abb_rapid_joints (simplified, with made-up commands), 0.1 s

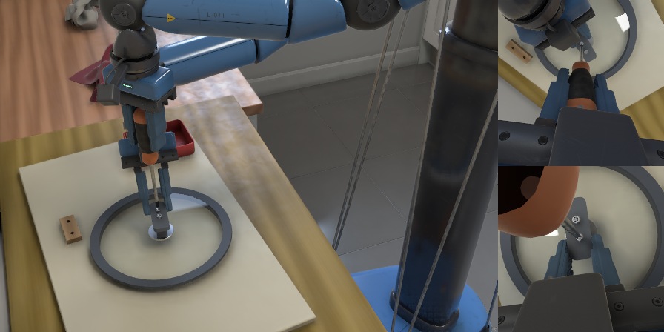R joints 17 8 79 35 -80 -82, 526 -219 64, 29 51 -81, 87 -49 0, 26. L joints -43 50 45 0 -96 -119, 536 -205 222, -1 0 -100, -31 95 0, 29. Torso joints 843. Base. Camera 972 492 801, -54 -57 -62, -72 69 -1
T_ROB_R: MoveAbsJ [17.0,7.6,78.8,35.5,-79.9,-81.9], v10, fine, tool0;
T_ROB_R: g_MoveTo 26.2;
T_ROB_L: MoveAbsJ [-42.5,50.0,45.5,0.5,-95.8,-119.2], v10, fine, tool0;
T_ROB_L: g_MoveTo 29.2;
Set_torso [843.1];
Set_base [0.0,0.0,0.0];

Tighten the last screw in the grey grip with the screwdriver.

T_ROB_R: MoveAbsJ [17.0,7.9,78.4,35.5,-80.0,-82.4], v20, fine, tool0;
T_ROB_R: g_MoveTo 0.1;
T_ROB_L: MoveAbsJ [-42.4,49.7,46.4,0.5,-96.2,-99.3], v40, fine, tool0;
T_ROB_L: g_MoveTo 19.4;
